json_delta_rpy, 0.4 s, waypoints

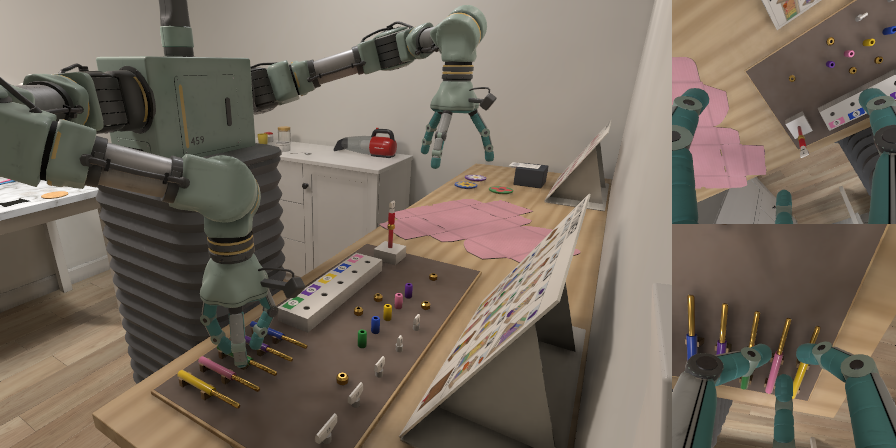R 448 -284 888, 0 0 -100, -27 -96 0, 28, tips 0 -22 146, 19 11 147, -19 11 147. L 564 234 1096, 0 0 -100, 0 -100 0, 142, tips 0 82 147, 71 -41 147, -71 -41 147. Base. Camera 846 -640 1274, -51 78 -35, 84 54 0

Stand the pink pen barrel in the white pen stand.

{"right": {"position": {"x": -0.2, "y": -1.1, "z": -23.6}, "rotation": {"roll": 0.3, "pitch": -0.3, "yaw": 15.5}, "thumb": {"thumb_x": 0.0, "thumb_y": 0.1, "thumb_z": 0.0}, "index": {"index_x": -0.4, "index_y": 0.2, "index_z": 0.3}, "middle": {"middle_x": 0.4, "middle_y": 0.2, "middle_z": 0.3}}, "left": {"position": {"x": -0.1, "y": 0.0, "z": -0.1}}}
